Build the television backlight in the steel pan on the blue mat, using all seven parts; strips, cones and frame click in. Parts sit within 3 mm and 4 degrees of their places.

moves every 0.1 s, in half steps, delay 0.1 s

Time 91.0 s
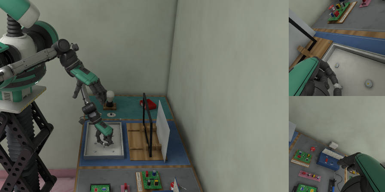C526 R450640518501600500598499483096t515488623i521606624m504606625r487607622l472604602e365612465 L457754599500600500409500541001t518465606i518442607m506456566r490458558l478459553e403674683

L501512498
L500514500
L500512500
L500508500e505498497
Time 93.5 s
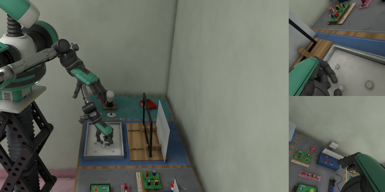C526 R450640518501600500598499483096t515488623i521606624m504606625r487607622l472604602e365612465 L457753599500600500409500542005t517467606i518439608m506456574r490460565l478461559e404673684

L501502502i500505500
Li501505500
L500506500i501505500
L500512500t500498500i501504500
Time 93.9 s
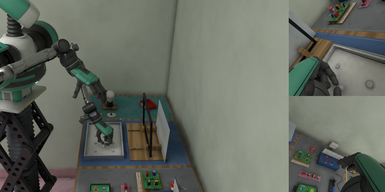C526 R450640518501600500598499483096t515488623i521606624m504606625r487607622l472604602e365612465 L457753599500600500409500542000t517463607i519445608m506456574r490460566l479461559e404673684

L500516500t500496500
L498516501t500495499
L497516503t501496497i500503498
Lm500500499r500500499l500500499
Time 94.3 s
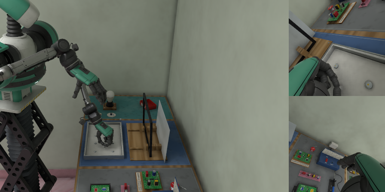C526 R450640518501600500598499483096t515488623i521606624m504606625r487607622l472604602e365612465 L457755599500600499409501542000t517461607i520449606m506456574r490460566l479461559e404674683

Li500502500m500500498r500499498
Lm500500498l501500498
hold
L499514504
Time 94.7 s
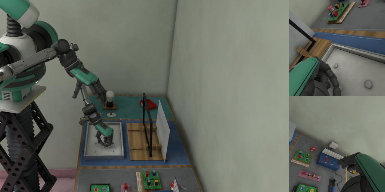C526 R450640518501600500598499483096t515488623i521606624m504606625r487607622l472604602e365612465 L457755599500600499409500542000t517463606i520450605m507456572r490459564l479461558e404674683

L497518503
L497518503
hold
hold
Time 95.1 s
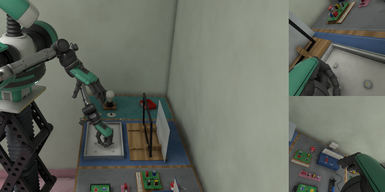C526 R450640518501600500598499483096t515488623i521606624m504606625r487607622l472604602e365612465 L457755599500600499409501542000t517463605i520450605m507456572r490459564l479461557e404674682

L499498504t501496499i500500501m500500499
L500482506501498502500t501501501i499494503m500500501r500500501l500500501
L505470520502496501500t500508501i498488502m500500502r500500502l500500502
L510464542500496500500t500510502i498487501
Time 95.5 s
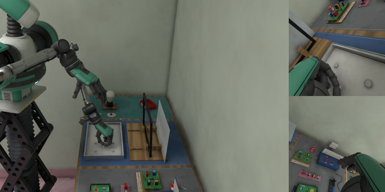C526 R450640518500600500598499483096t515488623i521606624m504606625r487607622l472604602e365612465 L457753600499600500409499542000t518463606i519446607m507456572r490459564l479461558e404673685

L515470570500494500500r500501501
L519478594500490500500t500503500e488452555
L523488609500488500500e485446558
L526494621500486500500e480446555
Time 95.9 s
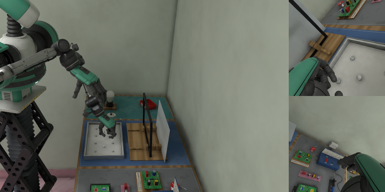C526 R450640518501600500598499483096t515488623i521606624m504606625r487607622l472604602e365612465 L460748613499600500407499537010t517471607i518436607m507456574r490460566l479461559e402666693

L527498625500486500500e477448548
L525498624500486500500e479448542
L525498624502486501500
L526498623502488501500
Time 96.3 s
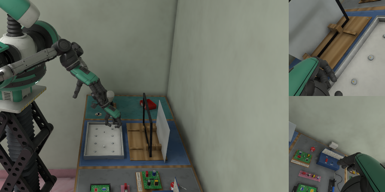C526 R450640518501600500598499483096t515488623i521606624m504606625r487607622l472604602e365612465 L467748639499600500404499528010t517471607i518435607m507456574r490460566l479461559e398655703

L525500616500488500500
L522504607500490500500
L519510594500492500500
L517514579
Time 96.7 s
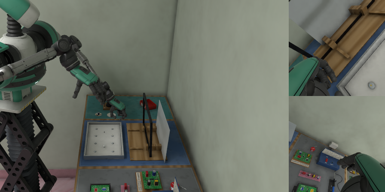C526 R450640518501600500598499483096t515488623i521606624m504606625r487607622l472604602e365612465 L472748664499600500402499519010t517471607i518435607m507456574r490460566l479461559e395647708

L513516561
L511516546
L506514531
L505508520501498498500
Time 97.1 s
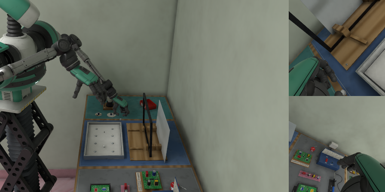C526 R450640518501600500598499483096t515488623i521606624m504606625r487607622l472604602e365612465 L475752677499600500402499517010t517471607i518435607m507456574r490460566l479461559e395646709

hold
hold
hold
L500500500
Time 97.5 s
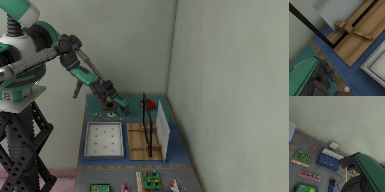C526 R450640518501600500598499483096t515488623i521606624m504606625r487607622l472604602e365612465 L476753680499600500401499517010t517471607i518435607m507456574r490460566l479461559e395646708

hold
L499506498
L497512495500502500500
L495518495
L493524494
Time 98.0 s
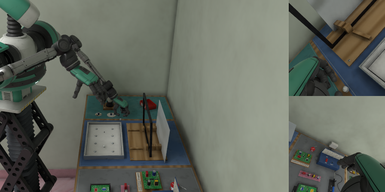C526 R450640518501600500598499483096t515488623i521606624m504606625r487607622l472604602e365612465 L476754680499600500401499517010t517471607i518435607m507456574r490460566l479461559e395647708

L495526497
L499522498
L500518500
L500512500
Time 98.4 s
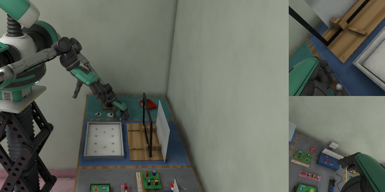C526 R450640518501600500598499483096t515488623i521606624m504606625r487607622l472604602e365612465 L475759679499600500402499517010t517471607i518435607m507456574r490460566l479461559e396652706

L500506500
hold
Li500499501
hold
Lt500497500i500502501
Lt500495500i500504501
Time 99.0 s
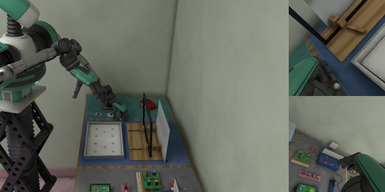C526 R450640518501600500598499483096t515488623i521606624m504606625r487607622l472604602e365612465 L475760679500600500402499518010t517471606i518435607m507456574r490460566l479461559e396652706

L500502500i500505500
L498504501t500497500i500505500
L498506501i501505500
L498504501500500500500t500498500i500505500
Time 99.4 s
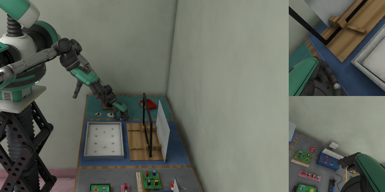C526 R450640518501600500598499483096t515488623i521606624m504606625r487607622l472604602e365612465 L475760679500600500402500518003t517466607i518440608m507456574r490460566l479461559e396652705

Lt500498500
L498506501500500500500t500500499i500501499
Lt501499498i501502498m500500497r500500497l500500498
hold
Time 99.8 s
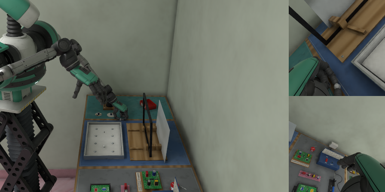C526 R450640518501600500598499483096t515488623i521606624m504606625r487607622l472604602e365612465 L475761679500600500402500517002t517466606i518442607m507456574r490460566l479461559e395653705

Lt500497499i500503499m500500497r500500497l500500497
L496502499i500503500m500500497r500500497
L496498499m500500497l501499498
L498492499m500500497r500499497l501499498
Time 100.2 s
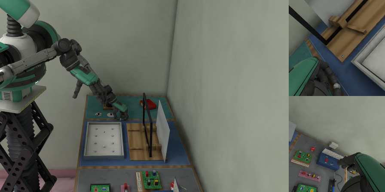C526 R450640518501600500598499483096t515488623i521606624m504606625r487607622l472604602e365612465 L475761679500600500402500517001t517465606i518442607m507456569r491460561l479461556e395653706

L499478498i501504499m500500497l500499498
L497464495
L489458479r499499499l500499499
L480460460
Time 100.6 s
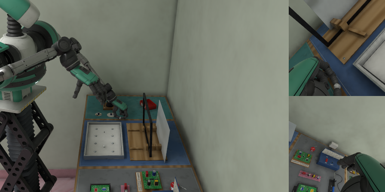C526 R450640518501600500598499483096t515488623i521606624m504606625r487607622l472604602e365612465 L475756678500600500402500517001t517465606i519443608m507456566r491459559l479459554e394650707

L470472434e492486508
L458486415
L453492403
L450498400
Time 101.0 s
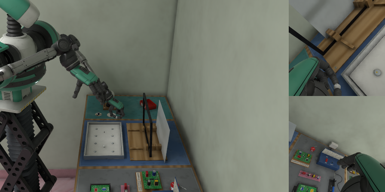C526 R450640518501600500598499483096t515488623i521606624m504606625r487607622l472604602e365612465 L467750663500600500401500517001t517465606i519443608m507456566r490459559l479459553e392648709

L453500403
L455506410
L465516429
L474524450499502502500
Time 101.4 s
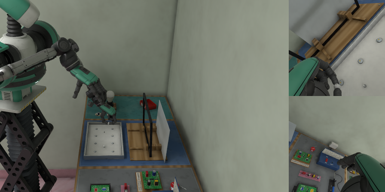C526 R450640518501600500598499483096t515488623i521606624m504606625r487607622l472604602e365612465 L457751643501600500401501517001t517466606i519443608m507456566r490459559l479459553e391656706

L483522469
L490516483
L496510493
hold
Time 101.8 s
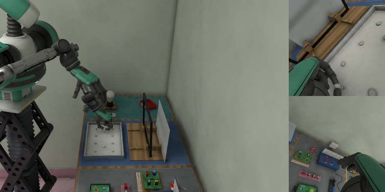C526 R450640518501600500598499483096t515488623i521606624m504606625r487607622l472604602e365612465 L454754638500600500402500518001t517466606i519443608m507456566r490459559l479459553e390660703

hold
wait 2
L502502501
L504506501
L502510501
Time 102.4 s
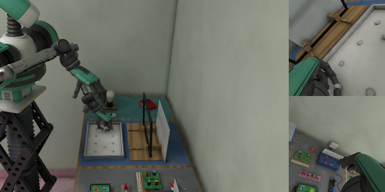C526 R450640518501600500598499483096t515488623i521606624m504606625r487607622l472604602e365612465 L454755637500600500402500518001t517466606i519443608m507456566r490459559l479459553e390660703

L500512500
L500510500
L500508500
hold
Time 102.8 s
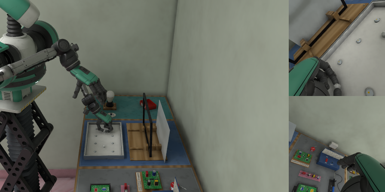C526 R450640518501600500598499483096t515488623i521606624m504606625r487607622l472604602e365612465 L454758637500600500402500518001t517466606i519443608m507456566r490459559l479459553e390662702

hold
Lt501497500i500503498r500499499
hold
Lt501498499
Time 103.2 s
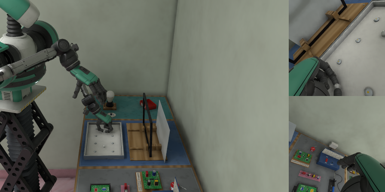C526 R450640518501600500598499483096t515488623i521606624m504606625r487607622l472604602e365612465 L454758637500600500402500518001t518466607i519444607m507456566r490458558l479459553e390662702

Lt500499499i501501500r500501500
Lt499500499i500499500
L500500500t499501499i500498500
Lt500502500i500498500
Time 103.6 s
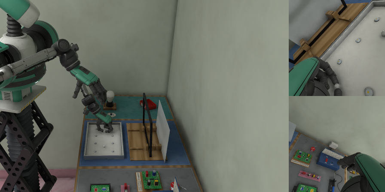C526 R450640518501600500598499483096t515488623i521606624m504606625r487607622l472604602e365612465 L454758637500600500402500518003t518467606i519442608m507456566r490459558l479459553e390662702

Lt500503500i500498500
Lt500502500
L500494500t499500500i500498500m500500503r500500502l500500502
L500486500t500498500i499498500m500500505r500502503l500502503
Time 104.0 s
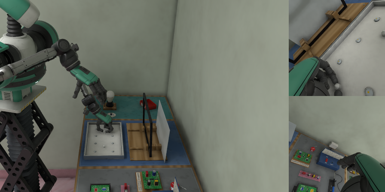C526 R450640518501600500598499483096t515488623i521606624m504606625r487607622l472604602e365612465 L454758637500600500402500518006t518469606i519440608m507456566r490459558l479459553e390662702

L500478500m500500506r500502503l500501502e506486508
L500476500m500500505r500501503l500500502e508484508
L500484500m500500502l500500502
Lm499500502r500500502
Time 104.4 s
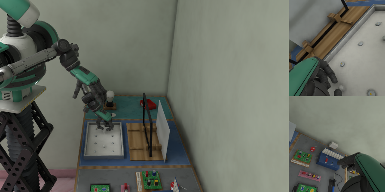C526 R450640518501600500598499483096t515488623i521606624m504606625r487607622l472604602e365612465 L454753637500600500402500518005t518468606i518438608m507456573r490461563l478460557e391659704

Lr500500502l500500502
Lm500500501
Lt500498500i500503500r500499502l501501502
L499500498t500495500i501505500
Li501505500
L497502497i501505500
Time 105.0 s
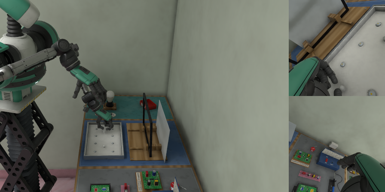C526 R450640518501600500598499483096t515488623i521606624m504606625r487607622l472604602e365612465 L454754637500600500402500518000t518464606i519442608m506457574r490460566l479461560e391659704

L497504497i500505500
L499510498t500499500i500505500
L500516500t500498500
L499518502t500497500i500501500
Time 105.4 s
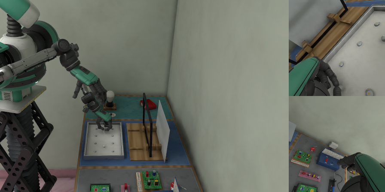C526 R450640518501600500598499483096t515488623i521606624m504606625r487607622l472604602e365612465 L454755636500600500402500518000t517462606i519447608m507457574r490460566l479461560e391660703

L497522503t501496498i501504498l500500499
L497522503m500500499r500500499
Lt501497499m500500498r500500498l500500498
hold
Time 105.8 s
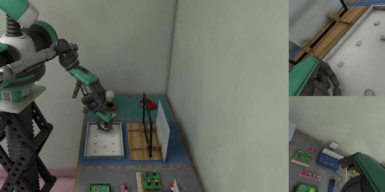C526 R449640517501600500598499483096t515488623i521606624m504606625r487607622l472604602e365612465 L454756637501600499402501518000t517463605i519447607m507457574r490460566l479461559e391661702

hold
L498488499t500497500i500503500
L499458498t500499500i500501500
L502442499t500502500i500498500m500500501
